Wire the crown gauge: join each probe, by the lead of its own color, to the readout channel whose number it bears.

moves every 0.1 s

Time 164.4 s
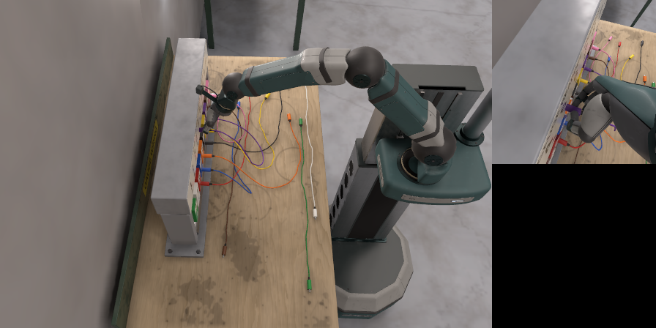C557 R465770455451572451507559580000t514536606i518557609m507545563e570680436

hold
Rt506521487i505478484
Rt506521486i505478483
Rt505517489i504482487
Rt501506497i501493496
R500500501t500499500i500501500
Rt500497500i499503500
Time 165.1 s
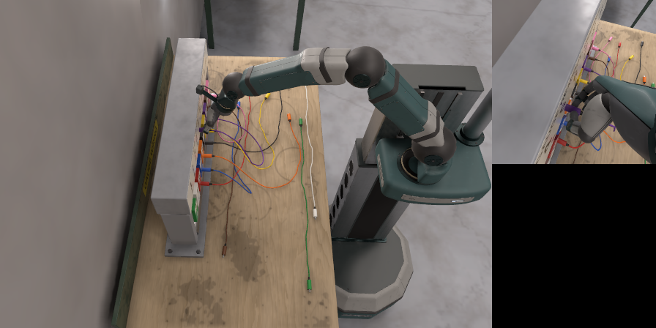C557 R465770455451572451507559580002t513535606i518558609m507545563e570680436

R500500501t500495500i499505500
Rt502490501i499510499m500499505
R501499500t503490502i499507499m500499506
R503496500t503497500m500500506
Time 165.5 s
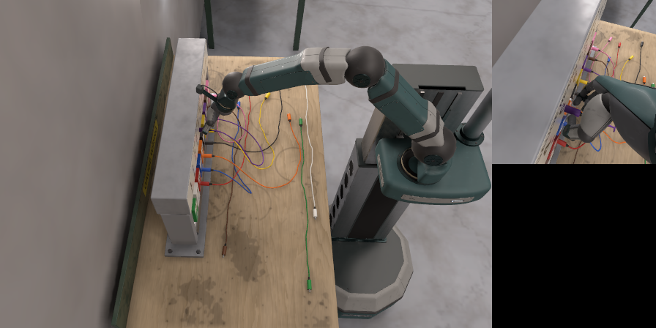C557 R465770456451572451507559580013t514527607i517565609m507544566e570680436

R505493503500501500500t502502499i500500499m500500506
R508490507500502500500m500499505
R511486508501501501500
R516482505503496503500
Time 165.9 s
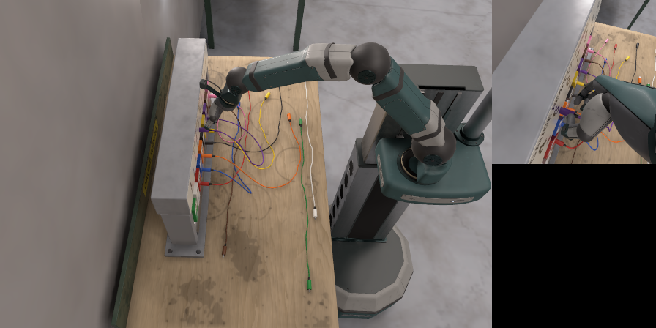C557 R468766458450572452507559581013t517527606i517567608m507543573e573676436

R521480501506491505500m499500501
R523482495507489506500
R524486489508488505500
R524491486508488505500
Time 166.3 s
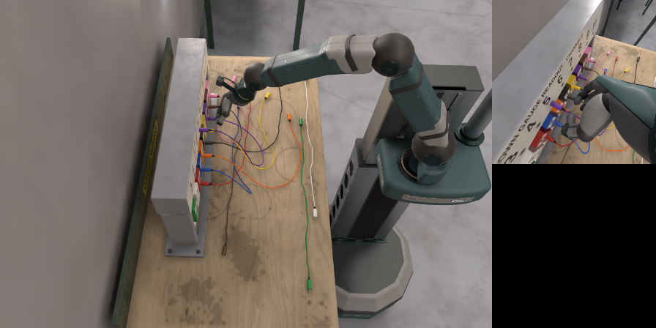C557 R478759456451573452491551586013t517527606i517567608m506543574e585667433

R523494486508488505500
R521496489507490504500
R518497493506493503500
R511499496503496502500
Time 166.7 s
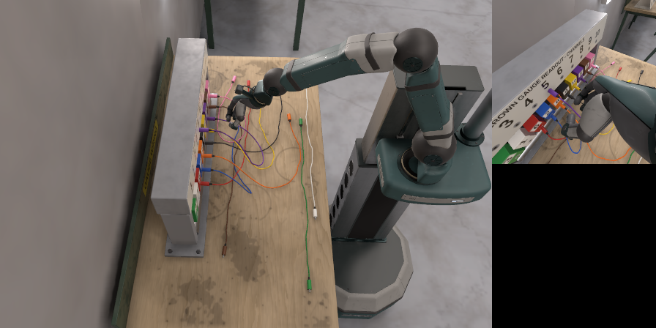C557 R487757452453575453475540588013t517527606i517567608m506543574e594662430

hold
hold
hold
hold
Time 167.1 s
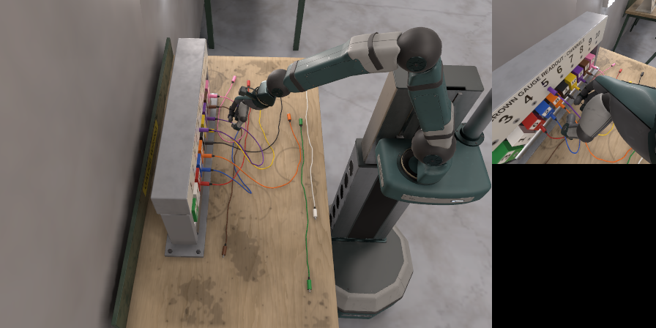C557 R488757451453575453474539588013t517527606i517567608m506543574e595661430

hold
B499500498
B495500490
B490500479
